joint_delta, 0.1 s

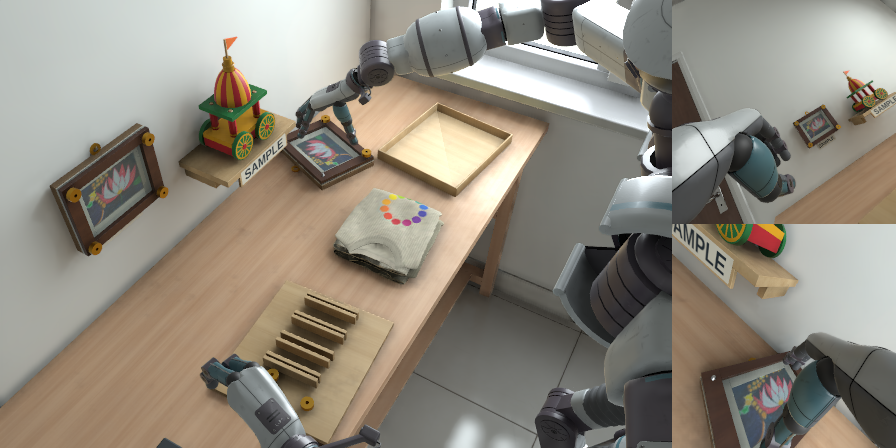R joints 101 50 -101 78 72 -34 24, 871 -329 76, 2 1 -100, 96 27 2, 119, tips 21 -14 152, 34 128 154, 9 130 155. L joints 122 112 -130 129 -81 -20 150, 534 472 247, 75 -15 -64, -63 13 -77, 24, tips 21 -35 153, 30 -80 155, 6 -80 155. Torso joints 489. Base. Camera 115 820 1112, 38 -60 -71, -85 -53 -1

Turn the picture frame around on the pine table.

R497496496495498506503500t500500500i500501500m500500500 L500500500500501500500499t500500500m500500500
